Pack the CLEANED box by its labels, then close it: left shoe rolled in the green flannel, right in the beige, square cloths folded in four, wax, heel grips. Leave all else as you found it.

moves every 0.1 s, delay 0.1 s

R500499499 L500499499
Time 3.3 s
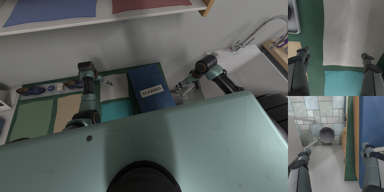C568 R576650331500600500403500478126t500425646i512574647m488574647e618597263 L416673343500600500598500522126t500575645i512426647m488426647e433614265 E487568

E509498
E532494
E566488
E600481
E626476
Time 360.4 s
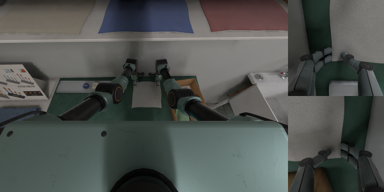C566 R531686369500600500499500600019t500481645i512518647m488517647e544602294 L482685370503600500501500400020t500519646i512483647m488483647e462597298 E500566

R500501497t500504500i500494500m500495500 Lt500495500i500506500m500505500
R500501495t500504500i500494500m500495500 Lt500495500i500506500m500506500
Rt500504500m500495500 L500502494t500495500i500506500
R500501494t500505500i500493499m500495500 L500502493t500495500i500506500m500506500
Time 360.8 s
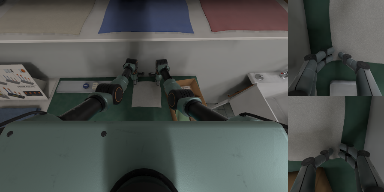C566 R531685369500600501499499600011t500486645i512516648m488512647e544603293 L482685370503600501501501400009t500513646i512489647m488486647e462597297 E500566

Rt500505500i500492499m500495500 L500502492t500495500i500506500m500507499
R500501495t500505500i500493499m500495500 Lt500495500i500506500m500508499
R500501496t500505500i500494500m500494500 L499503493t500495500i500506500m500508499
Rt500505500i500494500m500493499 L499502494t500495500m500507499
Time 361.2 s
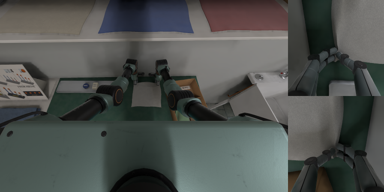C566 R531685368500600501499499600001t500491646i512508647m488509648e544603292 L482685369503600501501501400000t500508646i512495648m488490647e462598296 E500566

Rt500504500i500494500m500492499 Lt500494499i500503498m500507499
Rt500501499i500493499m500496498 Lt500498499m500507499
Rt500512494i500490495m500489495 Li500504498m500508499
Rt500522488i500483491m500482491 Lt500489495i500512496m500509496
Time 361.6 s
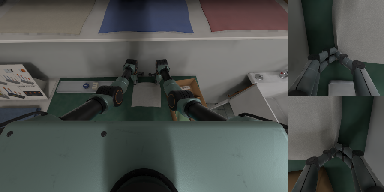C566 R531685368500600501499499600000t500491647i512505648m488506648e544603292 L482685369504600501501501400000t500507646i512494648m488493648e462599296 E500566

Rt500528484i500479488m500479489 Lt500480489i500518491m500516491
Rt500525485 Lt500473483i500524487m500521487
R501501497m500488493 Lm500521489
Rt500520488 Li500522488
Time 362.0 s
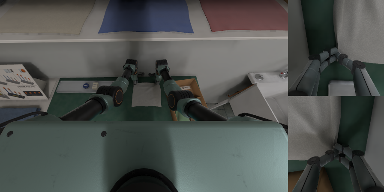C566 R530686368500600500499500600000t500499643i512504647m488496643e544604292 L482685369504600501501501400000t500505645i512496647m488494647e462599295 E500566

Lt500475485m500520489
Rt500519488
R501500497 L498501496500500498500
R501498496499500501500 L498499495500500497500
R501495495 L498496494499500495500
R502492495500500502500 L498493494499500493500
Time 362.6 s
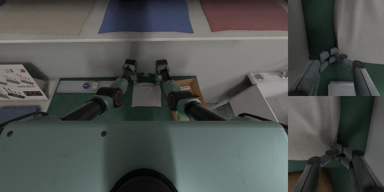C566 R530685367499600500499500600000t500499643i512504647m488496643e544604291 L482685368506600501501501400000t500504645i512496647m488494647e462601294 E500566

R501490495501500503500 L498490494500500491500
R501489494501500503500 L498488494501500490500
R501487493501500504500 L498488493501500490500
R501487492501500505500 L498488492501501490500
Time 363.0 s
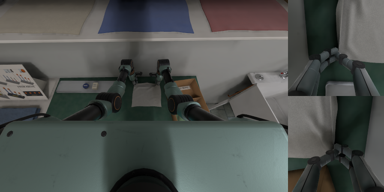C566 R531682365496600500499499600000t500500643i512503647m488496643e544607287 L482682366518598500501500400000t500504645i512497647m488494647e459606289 E500566

R502488490501500506500 L498488490502501489500
R501488489502500507500 L498488489502500489500
R501488488502500508500 L498488487502500490500
R501488487503499508500 L498488486503500490500
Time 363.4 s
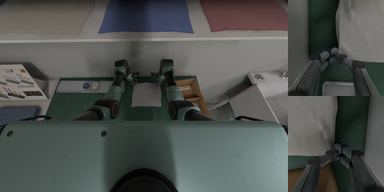C566 R531677362487599502500497600000t500500643i512503646m488496643e546612281 L481677363532595503500503400000t500504645i512497647m488494647e455611282 E500566

R502488486503499507500 L498489486503501491500
R501489485503500506500i500486492 L500489486503501493500
R500489485504500505500 L500489485504501494500
R500490486504499504500 L500490485504500495500
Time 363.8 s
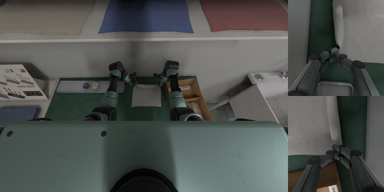C566 R531672357477597507499493600000t500501642i512498644m488496643e548617273 L481673358543590506500507400000t500504645i512497647m488494647e452616274 E500566

R500493490503499503500t500500501i500501500m500503501 L499494490503500497500
Ri500502500 L500497496
R500500499i500501500m500503501 L501499500500500499500
Rt500498500i500501500m500503501
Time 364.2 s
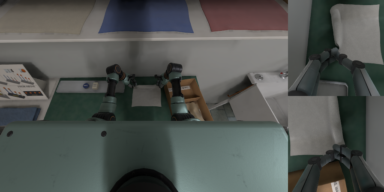C566 R531670354473596511499489599000t500500644i512500645m488499644e549619268 L481670354547588510501511401000t500504645i512498647m488494647e451619269 E500566

Rt500496501i500502501m500504502
Rt500495501i500503501m500505502
Rt500495501
hold
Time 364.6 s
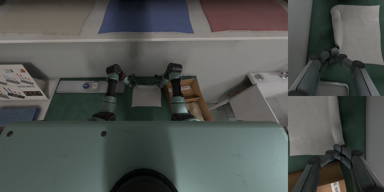C566 R531670353473596510499489599000t500499643i512501646m488499644e549619268 L481670354548587510501511401000t500504645i512498647m488494647e451619268 E500566

Rt500496501
Rt500496501
R500499500t500495501i500504501m500507503 L500500500
R500500502499500500500t500488502i500511502m500513504 L500501501500500501500
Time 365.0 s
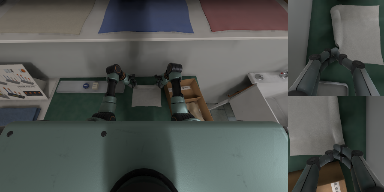C566 R531670354473596510499489599000t500499642i512501646m488499644e549619268 L481670354548587510501511401000t500504645i512498647m488494647e451619269 E500566

R500500505t500478503i500518502m500521504 L500502503499500501500
R499501508498500500500t500475502i500525502m500527504 L500504506498500502500
R499501511498501499500t500482501 L500506508497500503500
R499502513497501498500t500492500i500510500m500510500 L500507511497500504500
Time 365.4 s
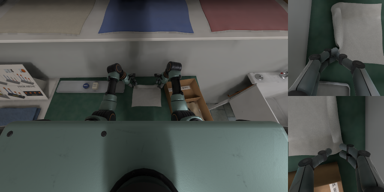C566 R531671356473596508499491600025t500478644i512520647m488520647e549618271 L481672356546589508500509400000t500504645i512497647m488494647e451618271 E500566

R498503513497500498500t500498501i500503500 L501508511497500505500
R498504513497500497500m500500499 L501509512497499507500
R498505512497500496500t500501501i500499500m500499500 L501509511498499508500
R498505511497500494500t500502500m500499500 L501509512498500510500
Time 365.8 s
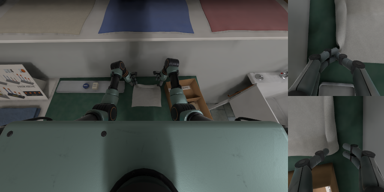C566 R530673362477597504499496600035t500473645i512525647m488525647e549614279 L481676361539592504501504400000t500504645i512497647m488494647e453614279 E500566

R498505509498500494500i500499500m500499500 L501510511498500511500
R498505507499500493500i500499500 L502509511498499511500
R499506505499500493500 L501509509498499511500
R499505504499500493500m500499500 L502507508499500511500
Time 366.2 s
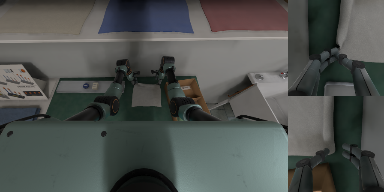C566 R530676365486599501499499600032t500475645i512524647m488524647e547609285 L481681366525597501501501400000t500503645i512497647m488494647e456608287 E500566

R500504502500500494500i500499500 L501506505500500509500
R499502501500500496500m500499500 L501504503501500507500
R499502499500500497500t500501501 L500502501501500505500
hold
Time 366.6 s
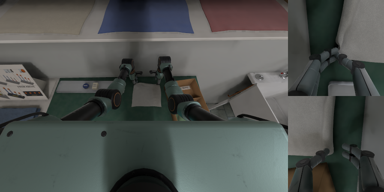C566 R530677367493600500499500600031t500475645i512523647m488524647e544607288 L482683368513599500500500400000t500503645i512498647m488494647e459602293 E500566

hold
hold
hold
hold
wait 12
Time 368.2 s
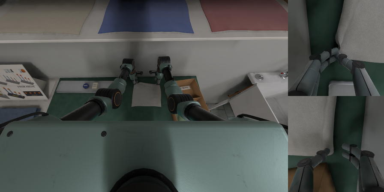C566 R530678367494600500499500600030t500476646i512523647m488523647e544606289 L482684369512599501501500400000t500503645i512498647m488494647e460601293 E500566

hold
hold
hold
hold
R500498499
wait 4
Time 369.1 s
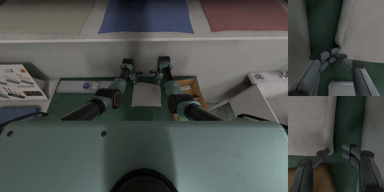C566 R530678367494600500499500600030t500476646i512523647m488523647e544606289 L482684369512599501501500400000t500504645i512498646m488494647e460602293 E500566

hold
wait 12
R500500498t500504500i500496500m500496500
R501501497t500507498i500495499m500496499
R501503495t500503500i500496500m500497500
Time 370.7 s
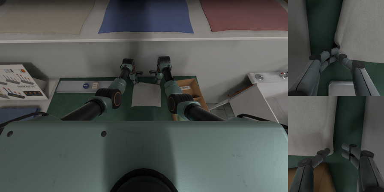C566 R530678367494600500499500600027t500478646i512522647m488522647e544606289 L482684369512599501501500400000t500504645i512498647m488494647e460601293 E500566

R502503494500500499500t500507498i500494499m500495499
R502504493t500499500i500499500m500499500
R501505493500500499500i500501500
R501506493501500499500t500497501
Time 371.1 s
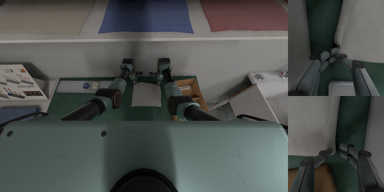C566 R530680365495600500499500600019t500482645i512517647m488518646e544607287 L482684369512599501501500400000t500504645i512498647m488494647e460601293 E500566

R501506494501500498500
R501506496500500498500
R500506497500500498500
R500506498500500498500
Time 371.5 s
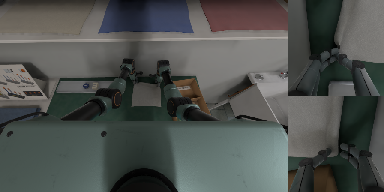C566 R531683363497600500499500600022t500480646i512519647m488519646e544609285 L482683369512599501501500400000t500504645i512498647m488494647e460601293 E500566

R499507497
R500505498500500499500
R500503498500500499500
hold
